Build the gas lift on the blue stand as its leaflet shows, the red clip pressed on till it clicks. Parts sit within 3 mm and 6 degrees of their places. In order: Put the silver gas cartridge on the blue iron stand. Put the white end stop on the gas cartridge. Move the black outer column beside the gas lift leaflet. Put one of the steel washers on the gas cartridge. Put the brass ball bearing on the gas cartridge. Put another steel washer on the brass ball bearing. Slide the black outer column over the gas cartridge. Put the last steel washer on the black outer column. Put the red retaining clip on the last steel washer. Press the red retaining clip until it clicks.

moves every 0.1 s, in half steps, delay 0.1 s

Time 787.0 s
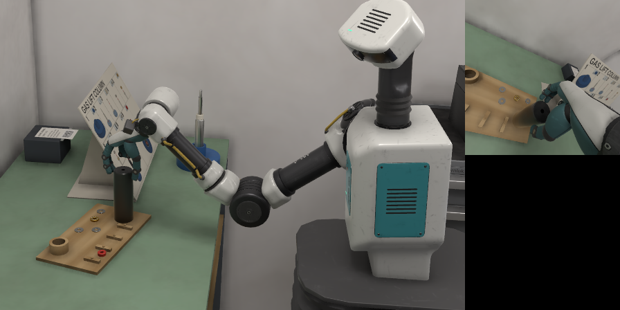C524 R440688637500600500413500549059t515511624i523584625m506585625r490540566l479539559e521689608

hold
Rt500505500i500495500m500495500
hold
Rt500505500i500495500m500495500
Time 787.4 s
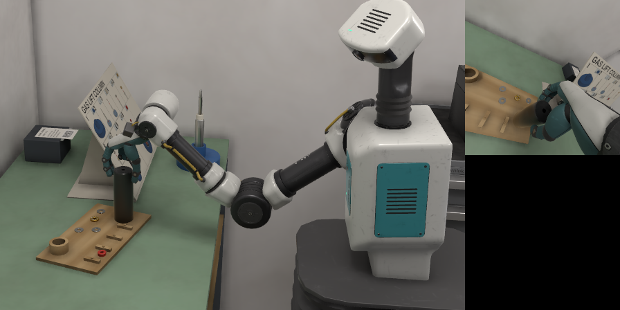C524 R440689637500600500413500549057t515511624i523583625m506584625r490540566l479539559e521689608

Rt500504500i500495500m500495500
Rt500499500m500495500
Ri500496500m500495500
Ri500496500m500495500
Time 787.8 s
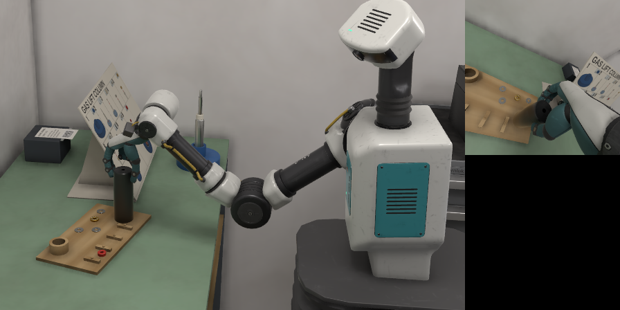C524 R440689637500600500413500549047t515514624i523575625m506576625r490540566l479539559e521689608

Ri500496500m500495500
Rt500501500i500501500m500499500
Rt500510499i500498500m500497499r500500499l500500499
Rt501519498i500494499m500494498r500500497l500500497
Rt501523496i499490498m500490496l501500497
